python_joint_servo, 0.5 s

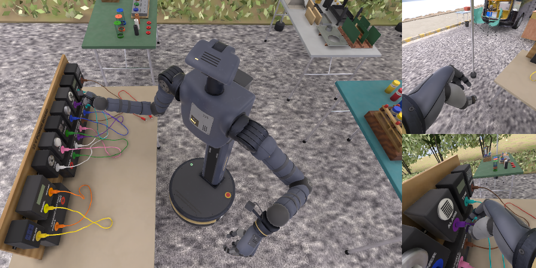R joints -2 21 37 106 -29 -82 114, 351 -683 987, 53 -54 -65, -71 -71 1, 0, tips 11 41 123, 16 57 125, 6 44 65, -10 41 57, -21 41 52. L joints -24 52 48 130 75 -77 42, 395 398 1115, 19 -50 -85, -94 -35 0, 14, tips 15 -26 125, 15 -67 125, 7 -43 74, -10 -40 66, -21 -39 60. Torso joints 783. Base. Camera 624 394 2057, -46 -34 -82, -66 75 6
right.servo_j([-0.035, 0.361, 0.654, 1.857, -0.507, -1.425, 1.987])
right.gripper.move(0.000)
right.move_thumb(0.011, 0.041, 0.123)
right.move_index(0.016, 0.057, 0.125)
right.move_middle(0.006, 0.044, 0.065)
right.move_ring(-0.010, 0.041, 0.057)
right.move_little(-0.021, 0.041, 0.052)
left.servo_j([-0.413, 0.904, 0.841, 2.262, 1.301, -1.352, 0.737])
left.gripper.move(0.014)
left.move_thumb(0.015, -0.026, 0.125)
left.move_index(0.015, -0.067, 0.125)
left.move_middle(0.007, -0.043, 0.074)
left.move_ring(-0.010, -0.040, 0.066)
left.move_little(-0.021, -0.039, 0.060)
torso.move(0.783)
base.move(0.000, 0.000, 0.000)

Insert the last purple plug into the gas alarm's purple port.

right.servo_j([0.011, 0.388, 0.631, 1.776, -0.503, -1.376, 2.001])
right.move_thumb(0.016, 0.044, 0.123)
right.move_index(0.018, 0.048, 0.123)
right.move_middle(0.006, 0.044, 0.069)
right.move_ring(-0.010, 0.041, 0.060)
right.move_little(-0.021, 0.040, 0.055)
left.gripper.move(0.013)
left.move_middle(0.006, -0.043, 0.075)
left.move_little(-0.021, -0.039, 0.059)
